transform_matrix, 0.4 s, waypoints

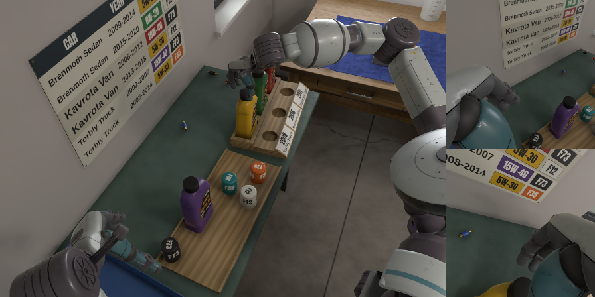R 815 -216 281, -1 -6 -100, 94 -35 2, 65, tips 22 17 153, 30 102 154, 6 102 154. L 618 475 468, -19 -48 -86, -97 24 8, 119, tips 21 14 152, 30 -130 154, 6 -130 154. Camera 250 640 1132, 41 -52 -75, -82 -58 -4
right matrix: 0.349 0.937 -0.005 0.815 0.935 -0.349 -0.058 -0.216 -0.056 0.015 -0.998 0.281; gripper: 0.065; thumb: 0.022 0.017 0.153; index: 0.030 0.102 0.154; middle: 0.006 0.102 0.154
left matrix: -0.162 -0.968 -0.191 0.618 -0.846 0.236 -0.478 0.475 0.508 0.084 -0.857 0.468; gripper: 0.119; thumb: 0.021 0.014 0.152; index: 0.030 -0.130 0.154; middle: 0.006 -0.130 0.154

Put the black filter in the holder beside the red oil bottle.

right matrix: 0.166 0.986 0.007 0.788 0.985 -0.166 -0.042 -0.055 -0.040 0.014 -0.999 0.306; gripper: 0.083; thumb: 0.022 0.007 0.153; index: 0.030 0.110 0.155; middle: 0.006 0.110 0.154
left matrix: -0.162 -0.968 -0.192 0.618 -0.845 0.236 -0.479 0.476 0.509 0.084 -0.857 0.467
